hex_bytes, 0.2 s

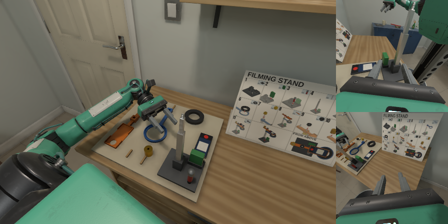R 458 325 74, -15 62 77, 98 0 18, 36. L -1 443 409, 63 29 -72, -75 0 -66, 56. Base. Head 34 42. Camera 600, 0 68 74, 100 0 0

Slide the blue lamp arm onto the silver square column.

800800800800800800ABA7927747706E36AA87C7CD800800800800800
